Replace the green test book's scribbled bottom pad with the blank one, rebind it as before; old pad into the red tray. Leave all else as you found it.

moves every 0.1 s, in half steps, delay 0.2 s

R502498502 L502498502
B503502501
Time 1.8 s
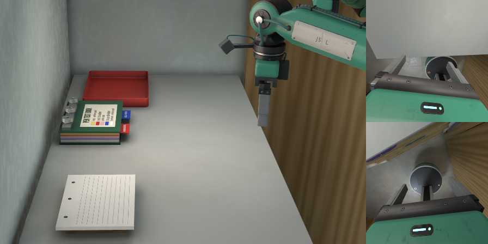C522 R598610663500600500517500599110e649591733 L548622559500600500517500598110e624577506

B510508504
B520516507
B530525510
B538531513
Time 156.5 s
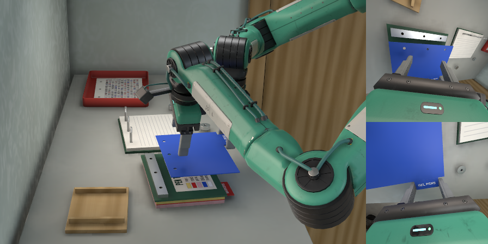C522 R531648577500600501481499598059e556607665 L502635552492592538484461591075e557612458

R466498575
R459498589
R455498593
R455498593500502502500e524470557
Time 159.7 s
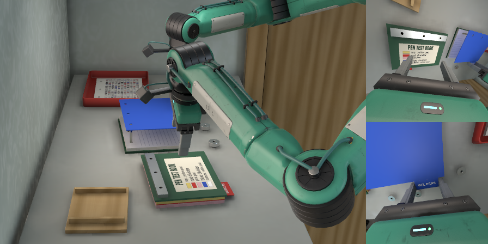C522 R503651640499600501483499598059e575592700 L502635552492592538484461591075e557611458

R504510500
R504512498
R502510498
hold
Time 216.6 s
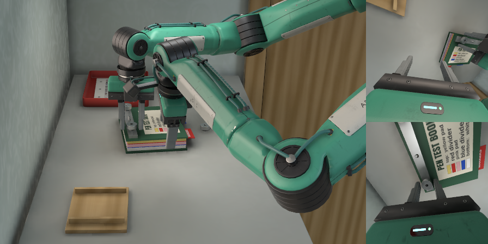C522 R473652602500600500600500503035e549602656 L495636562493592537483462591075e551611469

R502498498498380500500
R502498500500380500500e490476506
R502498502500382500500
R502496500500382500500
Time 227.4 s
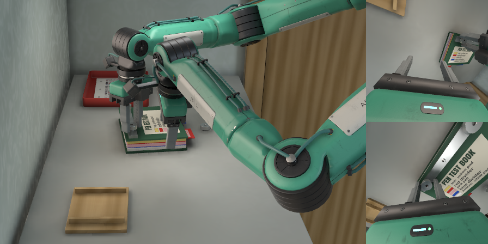C522 R473652602500600500550500586035e547596659 L495636562493592537483462591075e551611469

R502496500500382500500
R502498500500380500500
R502498500500382500500e492480500
R502498500500382500500
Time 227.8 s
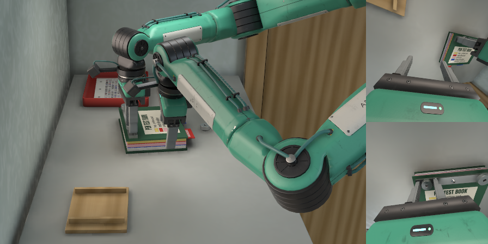C522 R473652602500600500464500593035e546592661 L495636562493592537483462591075e551611469

R502496500500382502500
R502496500500380502500
R502498500502380500500e494482498
R502500498502380500500
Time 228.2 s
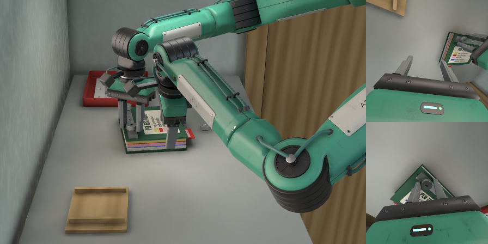C522 R473652602500600500405500530035e545588662 L495636562493592537483462591075e551611469

R502496498500382500500
R502496498500382500500
R502498500500382500500e494484498
R502498500500382500500
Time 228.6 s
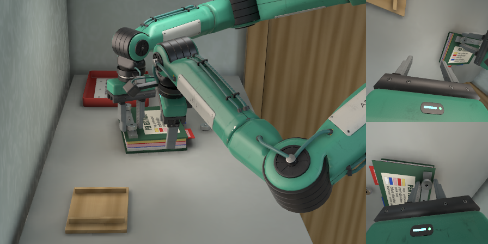C522 R473652602500600500412500453035e544585662 L495636562493592537483462591075e551611469

R502496500500382502500
R502498500500390502500
R502498500500430500500
R502498500500476500500
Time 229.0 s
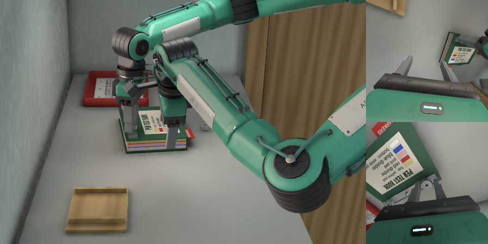C522 R473652602500600500481500402035e543582663 L495636562493592537483462591075e551612469

hold
hold
R504498500500550500490e498500494
R504498500500600500500
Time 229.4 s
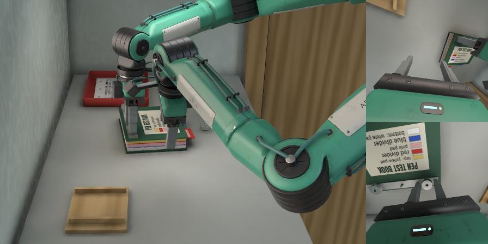C522 R473652602500600500523500403035e543582663 L495636562493592537483462591075e551612469

R502498500500618500500
R502498500498618500495
R502498500498618500500e500508494
R502498500500620500500
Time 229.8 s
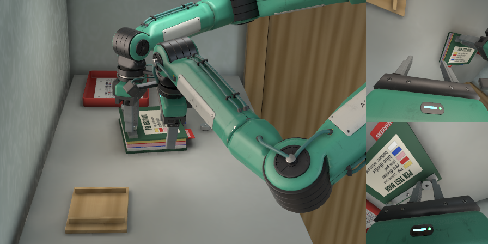C522 R473652602500600500465500406027e543583663 L495636562493592537483462591075e551611469

R502498500500620500500
R502498500500618500500
R502498500500618500500
R502498500500620500500e502514490
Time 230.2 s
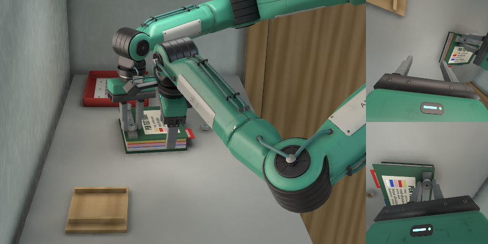C522 R473652602500600500405500470027e544586662 L495636562493592537483462591075e551612469

R502498500498618500500
R502498500498616500500
R502498500500620500500e500514488
R502498500500620500500
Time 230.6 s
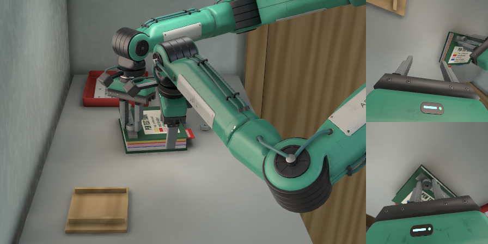C522 R473652602500600500417500555027e545589661 L495636562493592537483462591075e551611469

R502498500500618500500
R502498500498618500500
R502498500498620500500e504516490
R502498500500620500500
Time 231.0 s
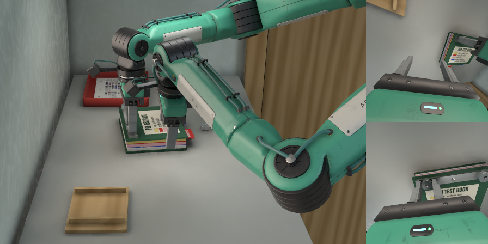C522 R473652602500600501491499600027e546593660 L495636562493592537483462591075e551612469

R502498500500618500500
R502498500500618500500
R504500500500620500500e504520486
R504500500500618500500
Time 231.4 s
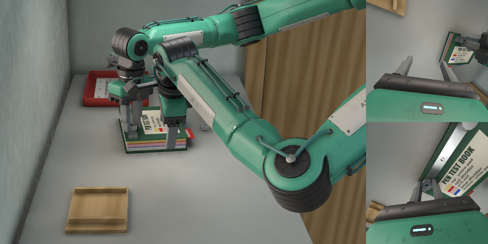C522 R473652602500600500564500577027e547598658 L495636562493592537483462591075e551611469

R504500500500618500500
R504500500500602500510
R504500500500518500508e498500494
R504500500500430500500
